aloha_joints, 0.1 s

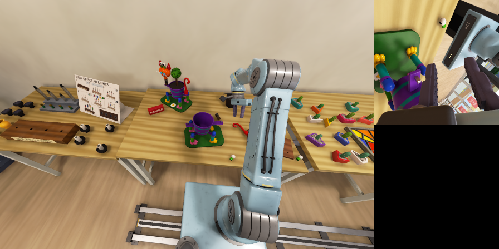R joints 4 42 2 84 -42 113 19, 521 -32 187, -63 -3 -77, -64 -54 55, 35. Torso joints 511. Base. Camera 16 192 693, 63 6 -78, 10 -100 0
[0.066, 0.737, 0.035, 1.472, -0.727, 1.980, 0.327, 0.49, 0.511, 0.000, 0.000, 0.000]

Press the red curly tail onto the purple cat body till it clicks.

[0.070, 0.797, 0.053, 1.411, -0.843, 2.067, 0.143, 0.49, 0.511, 0.000, 0.000, 0.000]
